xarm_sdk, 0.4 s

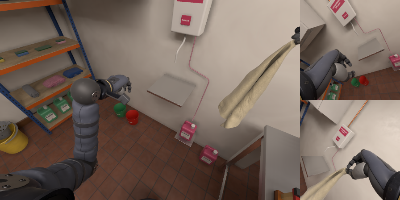R 554 -277 581, 47 16 -87, 82 28 50, 0, tips 16 40 124, 17 55 125, 7 45 63, -10 43 56, -22 41 51. L 497 214 327, 36 -4 -93, -92 12 -36, 8, tips 15 -31 125, 15 -63 125, 7 -43 74, -10 -40 66, -21 -39 60. Base. Head 14 45. Camera 131 20 689, 69 17 -71, 24 -97 0
right.set_servo_cartesian([554.1, -277.4, 580.7, 150.1, 0.1, 108.5])
right.set_gripper_position(0)
right.move_thumb(15.9, 40.5, 123.6)
right.move_index(17.4, 54.6, 124.8)
right.move_middle(6.5, 44.8, 62.8)
right.move_ring(-10.1, 42.7, 55.8)
right.move_little(-22.3, 41.4, 51.3)
left.set_servo_cartesian([497.1, 214.2, 326.8, -158.8, 0.2, -97.3])
left.set_gripper_position(67)
left.move_thumb(14.9, -30.8, 124.6)
left.move_index(15.1, -63.4, 125.5)
left.move_middle(6.6, -43.4, 74.1)
left.move_ring(-9.8, -40.1, 66.0)
left.move_little(-21.5, -38.7, 59.8)
base.move(0.0, 0.0, 0.0)
head.move(14.0, 44.9)

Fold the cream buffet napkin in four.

right.set_servo_cartesian([552.6, -278.0, 581.2, 150.1, 0.1, 108.5])
right.move_thumb(16.9, 53.4, 118.6)
right.move_index(18.6, 41.5, 119.5)
right.move_ring(-10.2, 42.9, 55.5)
right.move_little(-21.6, 41.3, 52.1)
left.set_servo_cartesian([495.7, 214.0, 327.0, -158.5, 0.3, -97.3])
left.set_gripper_position(68)
left.move_thumb(15.0, -30.1, 124.7)
left.move_index(15.2, -63.8, 125.8)
left.move_middle(6.6, -43.3, 74.2)
left.move_ring(-9.9, -40.9, 65.9)
left.move_little(-21.2, -38.7, 59.8)
base.move(81.8, -7.7, -11.2)
